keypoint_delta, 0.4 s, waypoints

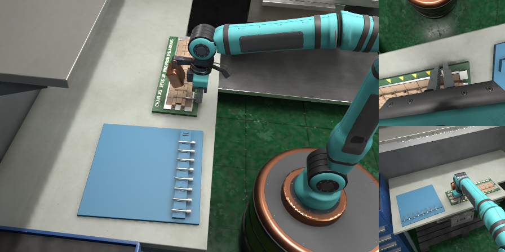R 76 867 937, 1 100 0, -10 0 -100, 9. Camera 896, 4 73 68, 100 -5 0

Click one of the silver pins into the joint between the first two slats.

R471500503498499491500499509
